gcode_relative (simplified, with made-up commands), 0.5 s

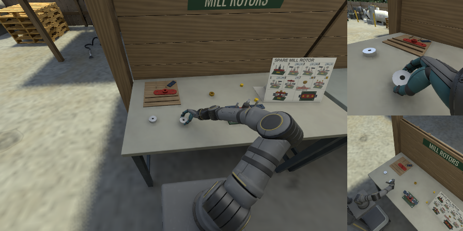R 534 36 29, -11 60 -79, 98 18 0, 43, tips 12 12 105, 17 67 105, 3 67 105. Base. Head -6 49. Camera 18 150 670, 66 -6 -75, -10 -100 0

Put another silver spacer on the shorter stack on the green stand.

G91 G1 X9.2 Y-59.2 Z74.6 A-0.1 B0.0 C-8.8 S28.0
M100 (thumb) 1.1 8.8 -4.5
M100 (index) 0.2 -6.2 -2.5
M100 (middle) 0.7 -2.9 -0.9
